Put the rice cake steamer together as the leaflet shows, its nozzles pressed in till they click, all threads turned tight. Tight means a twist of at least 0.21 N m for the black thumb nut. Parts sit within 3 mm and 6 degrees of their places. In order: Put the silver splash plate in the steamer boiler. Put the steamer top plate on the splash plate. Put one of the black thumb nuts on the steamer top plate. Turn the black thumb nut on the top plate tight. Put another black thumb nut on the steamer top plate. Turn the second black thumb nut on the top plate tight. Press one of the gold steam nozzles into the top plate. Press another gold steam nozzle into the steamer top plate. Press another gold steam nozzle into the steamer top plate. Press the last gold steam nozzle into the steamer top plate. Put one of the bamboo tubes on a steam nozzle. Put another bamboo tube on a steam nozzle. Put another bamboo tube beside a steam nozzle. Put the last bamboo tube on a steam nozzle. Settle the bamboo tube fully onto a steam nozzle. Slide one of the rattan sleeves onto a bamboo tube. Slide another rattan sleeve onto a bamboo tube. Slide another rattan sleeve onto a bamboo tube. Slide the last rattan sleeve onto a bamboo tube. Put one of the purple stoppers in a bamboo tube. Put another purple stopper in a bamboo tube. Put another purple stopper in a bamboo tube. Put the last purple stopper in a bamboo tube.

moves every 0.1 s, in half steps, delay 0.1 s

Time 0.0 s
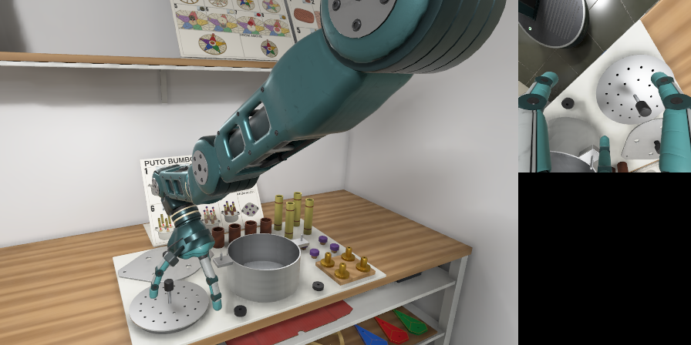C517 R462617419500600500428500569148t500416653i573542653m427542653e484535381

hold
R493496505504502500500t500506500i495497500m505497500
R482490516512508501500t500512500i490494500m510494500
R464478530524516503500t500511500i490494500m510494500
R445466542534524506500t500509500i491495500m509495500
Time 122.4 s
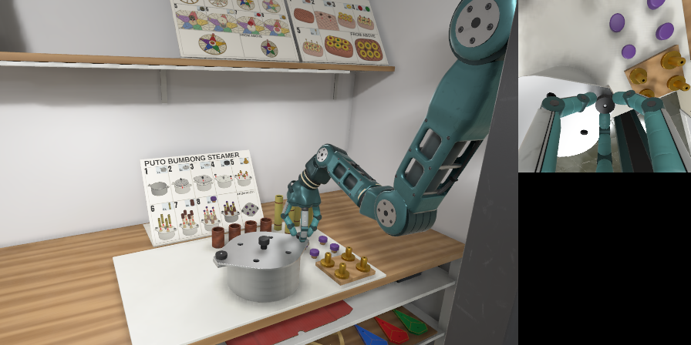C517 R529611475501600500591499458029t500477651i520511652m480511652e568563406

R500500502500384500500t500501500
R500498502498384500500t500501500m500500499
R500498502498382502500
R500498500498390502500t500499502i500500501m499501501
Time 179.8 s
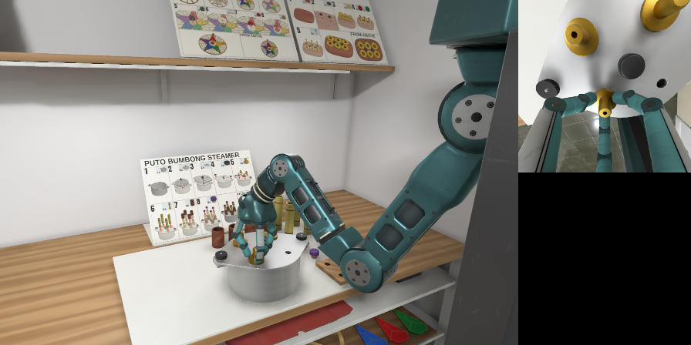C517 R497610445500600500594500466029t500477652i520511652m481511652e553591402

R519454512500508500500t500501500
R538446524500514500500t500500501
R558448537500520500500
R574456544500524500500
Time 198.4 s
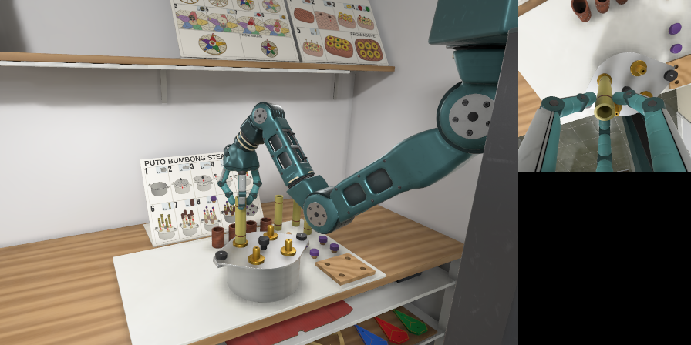C517 R486584466500600500592500460031t500476651i521512651m479512651e536571423

Rt500498501i502501501m497501501
hold
hold
R500490500
R502476500
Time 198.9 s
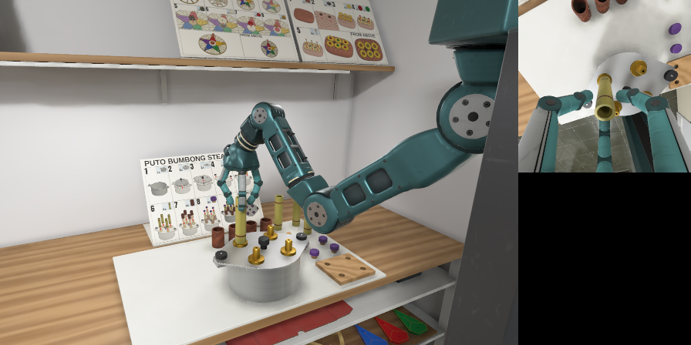C517 R486584466500600500592500460041t500471652i525515653m475514652e536571423

R511464507500504500500
R528458519500510500500
R551464534500516500500
R571478548500522500500
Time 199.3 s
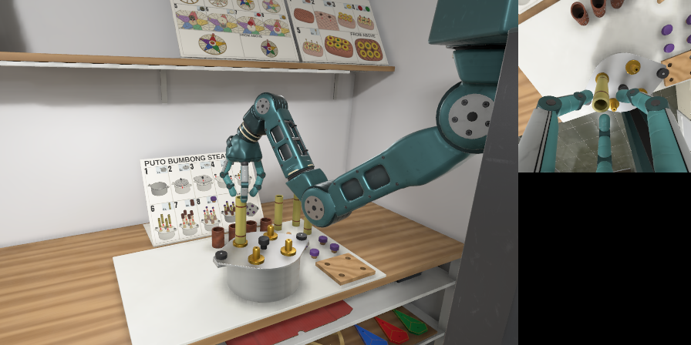C517 R489577468500600500590500457041t500471652i525514653m475514652e535568427

R582494559500526500500
R584502563500528498500
R579510567500528498500
R573516572500526500500
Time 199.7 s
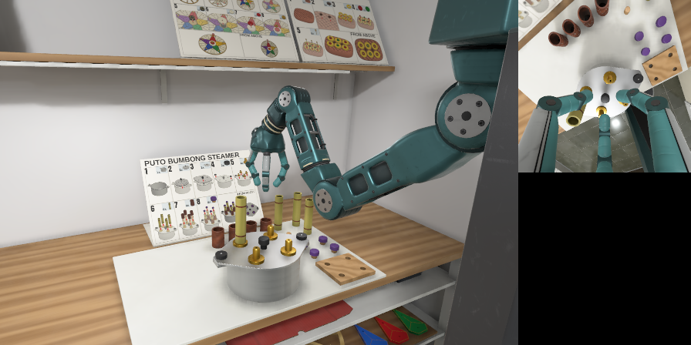C517 R506575480500600500580500441041t500471652i525514653m475514652e543567433

R568522578500526500500
R566526580500526500500
R564530581502526500500
R560532581502524498500
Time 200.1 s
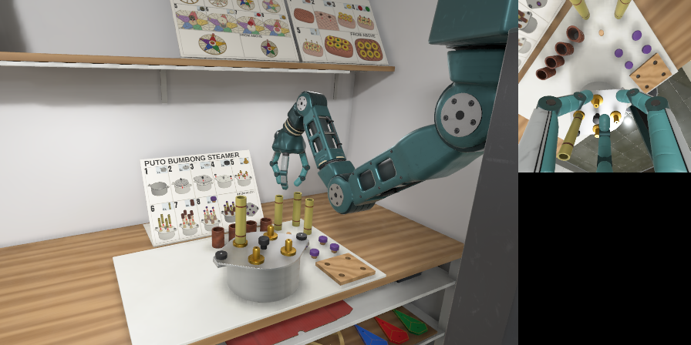C517 R521580497500600499567500426041t500471652i525514653m475514652e553566439

R553536582502524498500
R547540586502522500500
R543544587502520500500
R541546587502520500500
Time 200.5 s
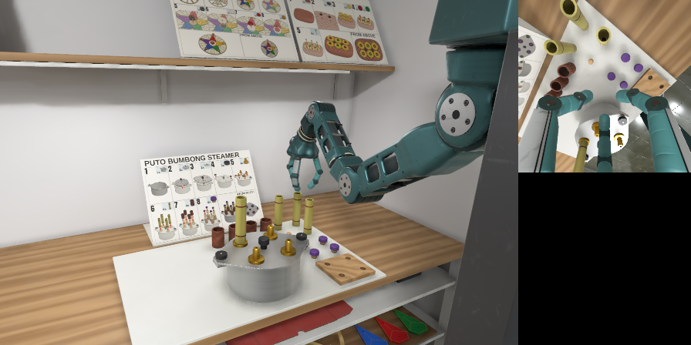C517 R533588515500600499552499415041t500471652i525514653m475515652e559562445

R537546583502520500500
R532544572504518500500
R524538553504512500500
R513530532504506500500
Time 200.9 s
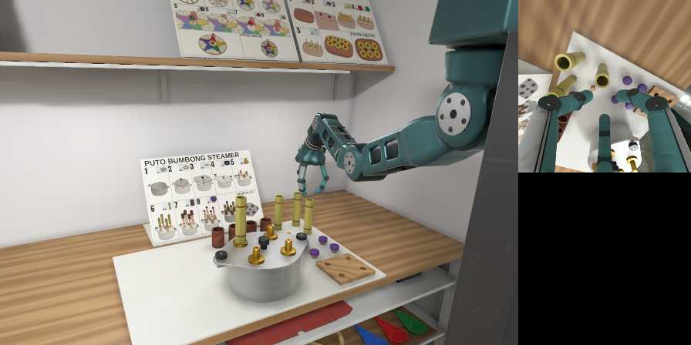C517 R542598532500600499539499408041t500471652i525514653m475515652e563550453

R502516514
R500506504
R498500502
R498500500500500500500
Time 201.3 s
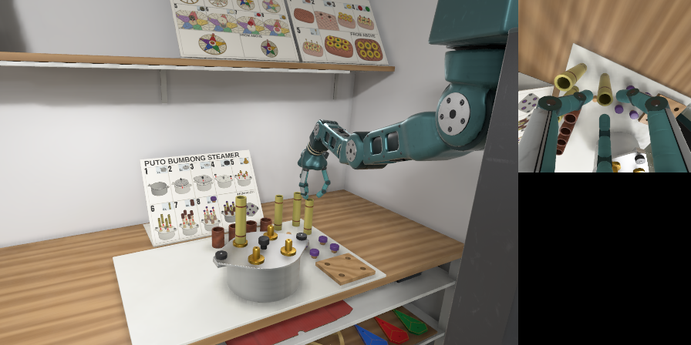C517 R544602537500600500537500407041t500471652i525514653m475515652e564545455

hold
R500500500
hold
hold
R500508498
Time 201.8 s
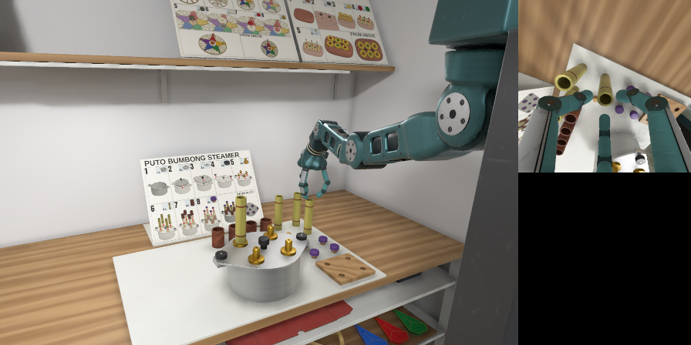C517 R544602537500600500537500407041t500471652i525514653m475515652e564545455

R498518496
R498530496
R498538498
R500534498
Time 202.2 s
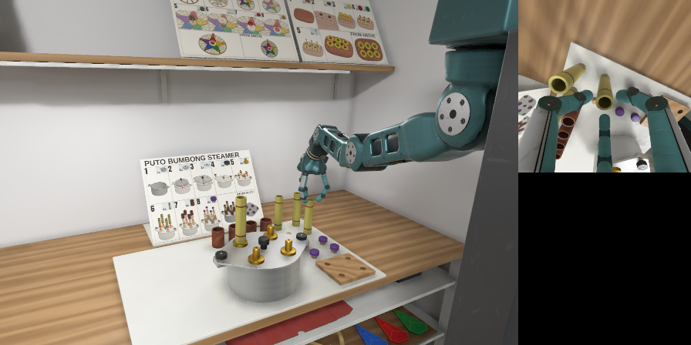C517 R544607536500600500537500407041t500471652i525514653m475515652e563546455

R500522500
R500512500
hold
hold
